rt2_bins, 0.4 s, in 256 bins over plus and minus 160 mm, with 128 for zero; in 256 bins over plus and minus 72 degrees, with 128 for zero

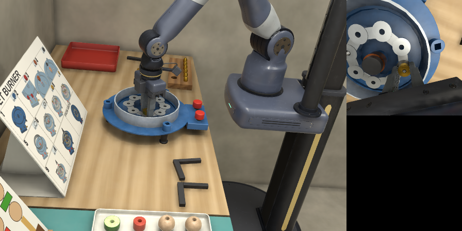R 456 151 86, 0 0 -100, -55 83 0, 25. Base. Camera 486 1201 701, -9 -86 -51, -99 4 11

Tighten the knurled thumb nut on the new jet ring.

0 128 128 128 128 128 127 162 128 128 128
